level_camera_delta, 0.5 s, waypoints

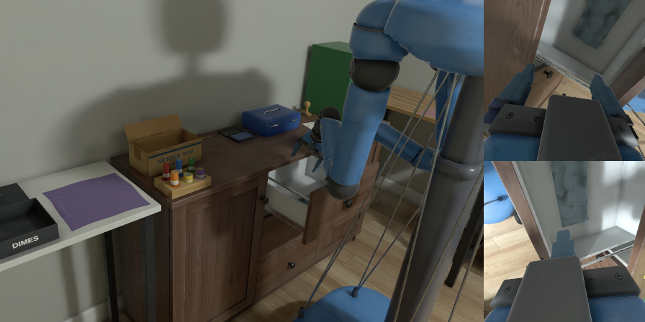R 465 716 1478, -19 96 22, -64 -29 71, 0. L 296 675 1428, -23 93 28, 79 35 -51, 93. Base. Camera 1511, 3 44 90, 100 -7 0

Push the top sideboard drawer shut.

R524521412497500498500 L483456470506488502501 B500501500
